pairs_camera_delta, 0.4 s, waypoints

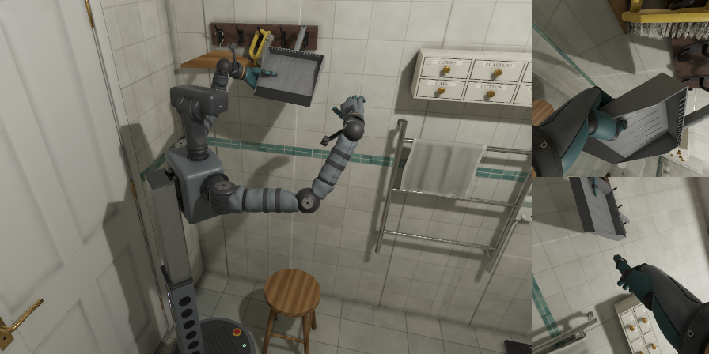R 321 -218 1259, 51 6 86, -30 -92 24, 0, tips 64 96 81, 21 80 125, 5 80 125, -12 81 121, -33 81 110. L 36 -425 1471, 100 2 -4, -4 -18 -98, 0, tips 15 -40 123, 21 -53 125, 4 -51 124, -12 -49 120, -27 -49 109. Camera 1939, -1 -85 -52

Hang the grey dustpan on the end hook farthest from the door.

R: position x=+0 y=+0 z=+0 thumb thumb_x=+0 thumb_y=+0 thumb_z=+0 index index_x=+0 index_y=+0 index_z=+0 middle middle_x=+0 middle_y=+0 middle_z=+0 ring ring_x=+0 ring_y=+0 ring_z=+0 little little_x=+0 little_y=+0 little_z=+0 | L: position x=+2 y=-2 z=+0 rotation rx=-0.2 ry=+0.1 rz=-0.2 thumb thumb_x=-2 thumb_y=-32 thumb_z=-18 index index_x=-3 index_y=+26 index_z=-16 middle middle_x=+0 middle_y=+9 middle_z=-4 ring ring_x=+1 ring_y=+4 ring_z=-1 little little_x=+0 little_y=+0 little_z=+0
